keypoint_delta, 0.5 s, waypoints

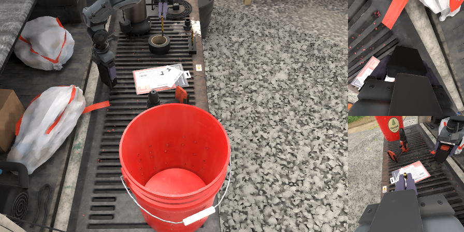R -62 827 1242, -6 50 -86, -100 0 7, 9. L -316 970 1034, 0 100 0, -72 0 69, 80. Base. Camera 1069, -1 78 62, 100 1 0

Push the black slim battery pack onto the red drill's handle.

R500500500491500501508500500 L500482501482499442516499555
